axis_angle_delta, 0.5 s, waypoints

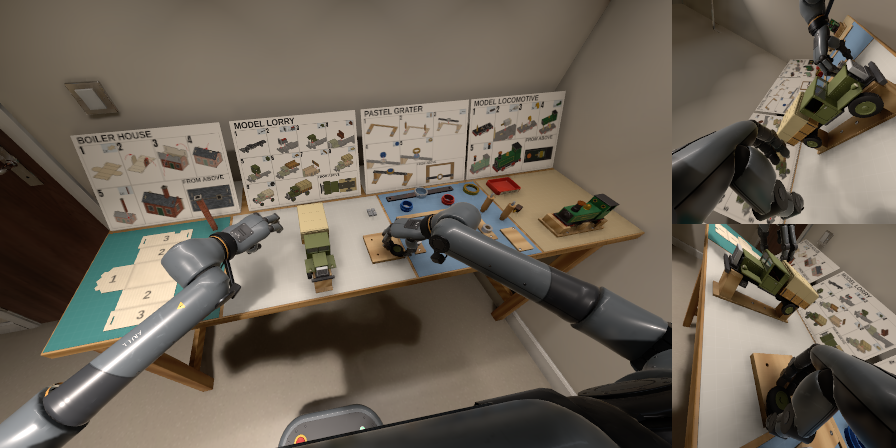R 524 -260 28, 11 -3 -99, 67 74 5, 35, tips 17 17 124, 25 68 125, 6 68 125, -13 40 65. L 561 108 109, 56 -9 -82, -48 77 -41, 51, tips 17 -13 124, 27 -81 125, 6 -80 124, -13 -40 66. Base. Camera 127 -12 609, 67 -11 -74, -16 -99 0

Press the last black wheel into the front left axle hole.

right position: -0.1 0.4 2.4; rotation: 0.71 0.58 -0.41 3.8; gripper: 1.7; thumb: 0.2 2.4 -0.5; index: -0.1 -1.3 -0.4; middle: 0.0 -1.2 -0.4; ring: 0.0 0.0 -0.6
left position: 0.0 0.0 0.0; rotation: -0.97 0.22 0.10 0.3; gripper: 5.3; thumb: 0.0 0.0 0.0; index: 0.0 -0.1 0.0; middle: 0.0 0.0 0.0; ring: 0.0 0.0 0.0
base: 0.0 0.0 -0.1
